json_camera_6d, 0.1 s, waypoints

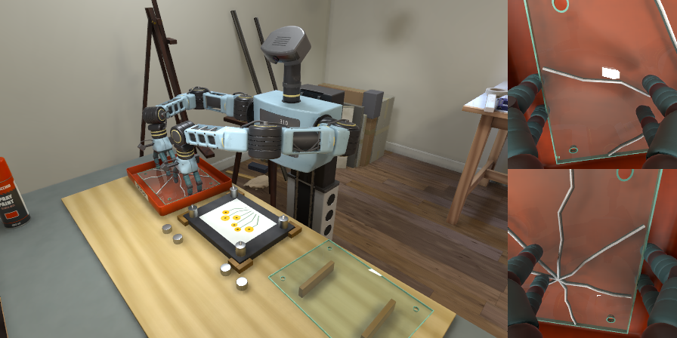R -356 -3 1255, 12 93 36, -59 -23 77, 96, tips 18 -57 131, 19 55 131, -19 56 131, -19 -57 131. L -243 64 1122, -7 83 56, -61 -48 63, 97, tips 19 57 131, 19 -56 132, -19 -56 132, -19 58 131. Base. Camera 613, -2 -88 -47
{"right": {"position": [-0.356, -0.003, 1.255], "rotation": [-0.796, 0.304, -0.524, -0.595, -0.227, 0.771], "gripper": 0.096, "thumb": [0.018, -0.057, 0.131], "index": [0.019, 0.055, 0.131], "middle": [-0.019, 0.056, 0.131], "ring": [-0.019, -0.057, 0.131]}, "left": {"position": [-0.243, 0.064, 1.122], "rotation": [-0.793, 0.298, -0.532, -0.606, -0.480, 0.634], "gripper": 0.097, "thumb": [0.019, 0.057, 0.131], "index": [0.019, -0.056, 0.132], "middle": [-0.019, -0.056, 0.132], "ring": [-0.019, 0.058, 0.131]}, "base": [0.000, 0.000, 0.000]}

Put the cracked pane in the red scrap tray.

{"right": {"position": [-0.355, 0.000, 1.255], "rotation": [-0.791, 0.307, -0.530, -0.606, -0.270, 0.748], "gripper": 0.082, "thumb": [0.019, -0.058, 0.131], "index": [0.019, 0.043, 0.133], "middle": [-0.019, 0.043, 0.133], "ring": [-0.019, -0.057, 0.131]}, "left": {"position": [-0.243, 0.065, 1.124], "rotation": [-0.793, 0.297, -0.532, -0.608, -0.444, 0.658], "gripper": 0.081, "thumb": [0.019, 0.058, 0.131], "index": [0.019, -0.043, 0.134], "middle": [-0.019, -0.042, 0.134], "ring": [-0.019, 0.057, 0.131]}, "base": [0.000, 0.000, 0.000]}
